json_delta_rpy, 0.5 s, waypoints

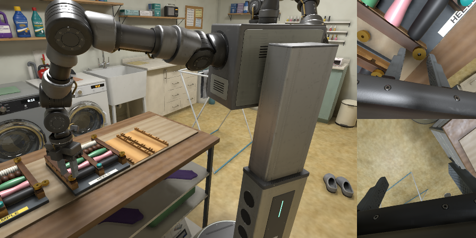R 339 -187 453, 0 0 -100, 0 100 0, 110. L 123 717 93, 0 0 -100, -63 -78 0, 40. Base. Camera -610 589 582, 85 -34 -40, -36 -93 1

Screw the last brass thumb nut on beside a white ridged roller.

{"left": {"position": {"x": 25.3, "y": 38.8, "z": 3.9}, "rotation": {"roll": -0.1, "pitch": 0.0, "yaw": 46.6}}, "base": {"forward": -0.1, "left": 0.0, "turn_left": 0.0}}
